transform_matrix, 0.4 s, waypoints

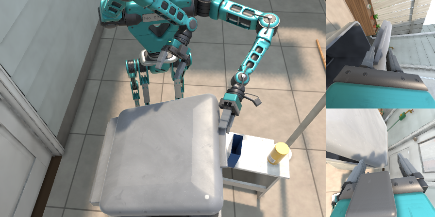R 380 -11 1123, 67 -52 -52, -3 -73 69, 94. L 650 154 1067, 82 -51 -27, 3 -42 91, 35. Camera 1102 -142 1919, -56 8 -82, 17 99 -2
right matrix: 0.737 -0.032 0.675 0.380 0.446 -0.727 -0.522 -0.011 0.507 0.685 -0.522 1.123; gripper: 0.094
left matrix: 0.578 0.033 0.815 0.650 0.747 -0.423 -0.513 0.154 0.328 0.905 -0.270 1.067; gripper: 0.035

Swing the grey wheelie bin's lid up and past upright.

right matrix: 0.738 -0.031 0.675 0.380 0.446 -0.728 -0.521 -0.012 0.507 0.685 -0.523 1.123
left matrix: 0.559 -0.085 0.825 0.641 0.655 -0.564 -0.502 0.103 0.508 0.821 -0.260 1.158
